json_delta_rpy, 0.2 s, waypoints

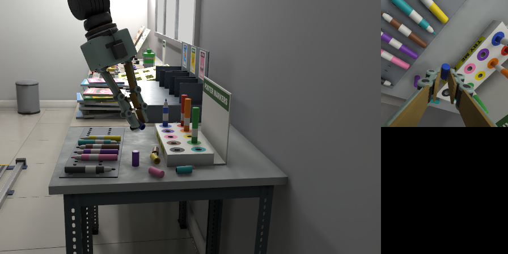R 875 -299 106, 38 -12 -92, 81 51 27, 18. Base. Camera 823 -1379 388, 18 94 -27, 98 -18 4

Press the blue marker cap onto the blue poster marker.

{"arm": {"position": {"x": 6.6, "y": 17.2, "z": 15.2}, "rotation": {"roll": 9.1, "pitch": 0.6, "yaw": -5.8}, "grip": 0.00}, "base": {"forward": 0.0, "left": -0.1, "turn_left": 0.0}}
